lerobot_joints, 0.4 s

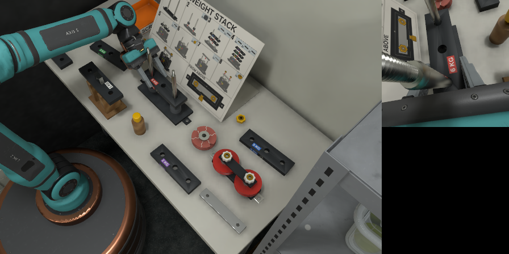R joints 14 -14 123 -45 81 -69, 428 -255 87, -25 -65 -72, -92 39 -3, 52. Camera -195 -677 1001, 47 22 -85, 43 -91 0
{"j1.pos": 14.5, "j2.pos": -13.7, "j3.pos": 122.7, "j4.pos": -44.6, "j5.pos": 81.0, "j6.pos": -69.4, "grip.pos": 47}

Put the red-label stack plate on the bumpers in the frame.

{"j1.pos": 14.1, "j2.pos": -12.8, "j3.pos": 125.8, "j4.pos": -45.9, "j5.pos": 78.5, "j6.pos": -66.2, "grip.pos": 33}
